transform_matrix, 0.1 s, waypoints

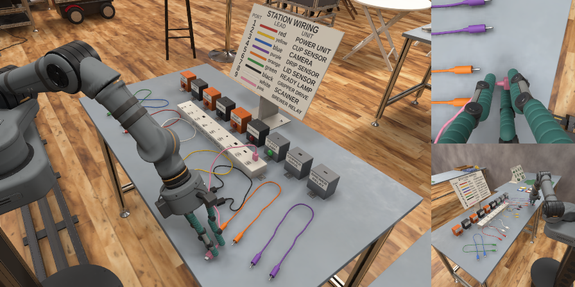R 425 -383 25, 19 -46 -87, -58 -77 28, 23. Base. Camera 178 -742 694, 45 64 -62, 82 -57 0
matrix: 0.795 -0.577 0.186 0.425 -0.450 -0.767 -0.458 -0.383 0.407 0.280 -0.869 0.025; gripper: 0.023
base: 0.000 0.000 0.000

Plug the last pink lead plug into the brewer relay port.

matrix: 0.801 -0.572 0.178 0.425 -0.449 -0.770 -0.453 -0.383 0.396 0.283 -0.873 0.025; gripper: 0.000
